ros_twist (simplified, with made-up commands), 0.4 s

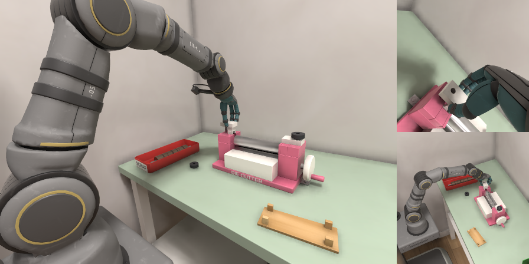R 581 10 154, 0 -1 -100, 100 -3 0, 27, tips 13 17 105, 17 57 105, 3 56 106. Base. Camera 21 -308 313, 74 62 -28, 62 -78 -8

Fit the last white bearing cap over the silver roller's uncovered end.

twist: {linear: {x: 0.000, y: 0.001, z: -0.024}, angular: {x: 0.00, y: 0.00, z: 0.00}}
gripper: {position: 0.012}
thumb: {thumb_x: 0.000, thumb_y: 0.000, thumb_z: 0.000}
index: {index_x: 0.000, index_y: 0.000, index_z: 0.000}
middle: {middle_x: 0.000, middle_y: 0.000, middle_z: 0.000}
cmd_vel: {linear: {x: 0.000, y: 0.000}, angular: {z: 0.000}}
